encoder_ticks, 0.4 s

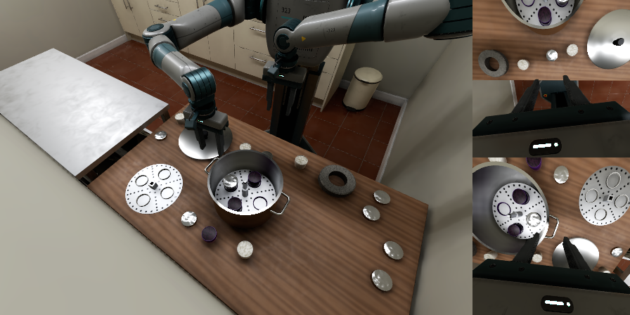R joints 87 26 -83 87 -94 95 -119, 666 -119 1003, 0 0 -100, -1 -100 0, 63. L joints 115 20 -109 127 104 -69 100, 427 40 1048, 0 0 -100, 0 -100 0, 63. Torso joints 743. Base. Camera 1054 186 1586, -53 -29 -80, -43 90 -4
3033,2340,1099,3038,983,3127,699,63,3356,2277,812,3493,3231,1264,3188,63,743,0,0,2048

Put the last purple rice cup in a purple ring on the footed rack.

3034,2342,1098,3042,983,3128,700,63,3356,2274,813,3493,3231,1264,3191,63,743,2,18,2182
